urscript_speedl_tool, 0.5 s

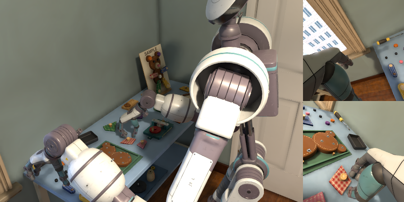R -173 1016 1403, -1 100 0, -99 -1 13, 29, tips 21 33 153, 34 83 155, 9 82 154. L -422 805 847, 0 100 0, 94 0 -34, 119, tips 21 13 152, 30 -130 154, 6 -130 154. Base. Camera 1045, -2 50 87, 100 4 0

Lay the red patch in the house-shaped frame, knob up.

speedl(in_tool([0.051, -0.001, -0.090, 0.00, 0.00, 0.00]), a=5) # right
rq_move(192) # right
set_thumb([0.000, 0.000, 0.000]) # right
set_index([0.000, 0.000, 0.000]) # right
set_middle([0.000, 0.000, 0.000]) # right
speedl(in_tool([0.000, 0.000, 0.000, 0.00, 0.00, 0.00]), a=5) # left
rq_move(0) # left
set_thumb([0.000, 0.000, 0.000]) # left
set_index([0.000, 0.000, 0.000]) # left
set_middle([0.000, 0.000, 0.000]) # left
set_base([0.000, 0.000, 0.000])
